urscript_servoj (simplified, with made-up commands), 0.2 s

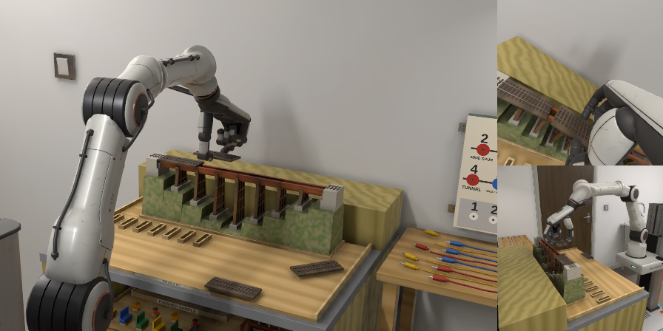R joints -12 25 69 -30 61 6, 774 133 1069, -2 -1 -100, 99 -10 -2, 26, tips 24 33 156, 24 99 156, 9 62 94, -15 59 84, -31 58 76. Torso joints 428. Base. Camera -714 -717 1597, 85 43 -30, 46 -89 3
servoj([-0.2122, 0.4333, 1.2072, -0.5252, 1.0659, 0.1110])
rq_move(206)
set_thumb([0.024, 0.033, 0.156])
set_index([0.024, 0.099, 0.156])
set_middle([0.009, 0.062, 0.094])
set_ring([-0.015, 0.059, 0.084])
set_little([-0.031, 0.058, 0.076])
set_torso([0.428])
set_base([0.000, 0.000, 0.0000])

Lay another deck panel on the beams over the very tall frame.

servoj([-0.1846, 0.5069, 1.1298, -0.3975, 1.0312, -0.0667])
rq_move(212)
set_thumb([0.024, 0.036, 0.155])
set_index([0.023, 0.097, 0.155])
set_ring([-0.014, 0.059, 0.084])
set_little([-0.030, 0.058, 0.076])
